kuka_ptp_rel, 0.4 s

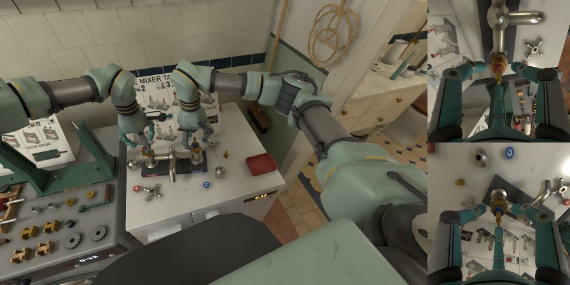R joints 80 29 -81 93 -137 116 132, 526 -130 1000, 0 0 -100, 29 96 0, 51, tips 0 -34 147, 29 17 146, -29 17 147. L joints 97 10 -110 71 -104 89 -135, 577 42 1000, 0 0 -100, -97 -23 0, 52, tips 0 34 147, 29 -17 146, -29 -17 147. Torso joints 449. Base. Head -22 49. Camera 100 -30 1482, 61 -25 -75, -38 -93 0

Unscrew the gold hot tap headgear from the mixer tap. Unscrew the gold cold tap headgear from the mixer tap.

R: PTP_REL {A1 -1.22, A2 -0.09, A3 -0.23, A4 -0.48, A5 -0.43, A6 -1.18, A7 -0.26}
R: GRIP(45.0)
R: SET_thumb({thumb_x 0.0, thumb_y 4.9, thumb_z 0.0})
R: SET_index({index_x -4.2, index_y -2.3, index_z 0.1})
R: SET_middle({middle_x 3.8, middle_y -1.8, middle_z 0.1})
L: PTP_REL {A1 -1.18, A2 -0.10, A3 -0.21, A4 -0.11, A5 -0.51, A6 -1.02, A7 0.63}
L: GRIP(45.4)
L: SET_thumb({thumb_x 0.0, thumb_y -4.9, thumb_z 0.0})
L: SET_index({index_x -4.4, index_y 2.0, index_z 0.1})
L: SET_middle({middle_x 3.3, middle_y 1.8, middle_z 0.1})
